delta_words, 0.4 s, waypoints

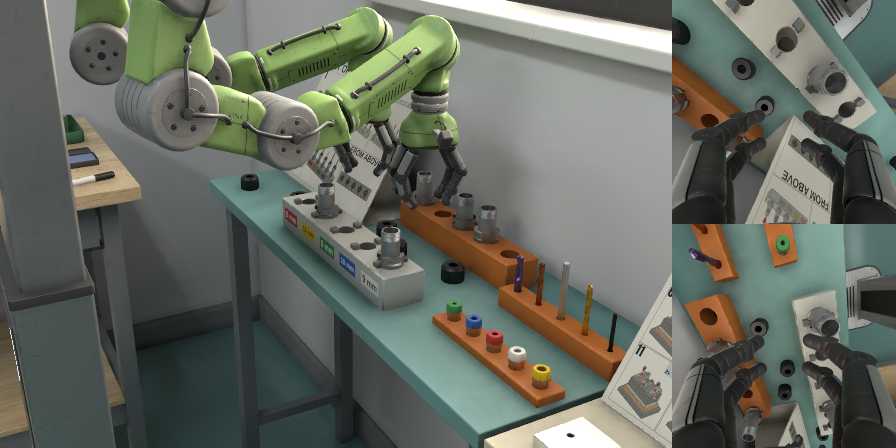R 146 486 1258, 0 100 0, -97 0 -25, 42, tips 18 -29 146, 18 29 146, -18 29 146, -18 -29 146. L 52 503 1473, 0 100 0, -94 0 34, 42, tips 19 28 146, 18 -29 146, -18 -29 147, -18 29 146. Base. Camera 655, 0 39 92, 100 1 0

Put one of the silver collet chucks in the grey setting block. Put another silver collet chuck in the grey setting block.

R right 81 down 16 away 48 cw 17 open 1t500500500i500500500m500500500r500500500 L right 76 down 6 away 29 ccw 43 tipright 1 open 1t500499500i500499500m500500500r500500500 B500500500
